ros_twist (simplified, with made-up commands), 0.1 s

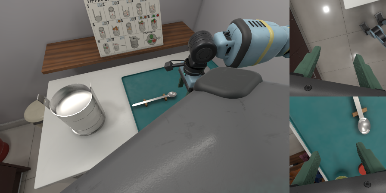R 314 -383 144, 0 1 -100, 86 -50 -1, 68. L 368 339 318, -1 0 -100, -74 -67 0, 62. Base. Head -39 54. Camera 159 -46 569, 46 -37 -81, -63 -78 0

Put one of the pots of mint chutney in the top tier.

right_twist: {linear: {x: -0.128, y: -0.185, z: -0.047}, angular: {x: -0.01, y: 0.01, z: -0.10}}
right_gripper: {position: 0.068}
left_twist: {linear: {x: 0.000, y: 0.000, z: 0.000}, angular: {x: 0.00, y: 0.00, z: 0.00}}
left_gripper: {position: 0.062}
cmd_vel: {linear: {x: 0.000, y: 0.000}, angular: {z: 0.00}}
head: {pan: 0.00, tilt: 0.00}
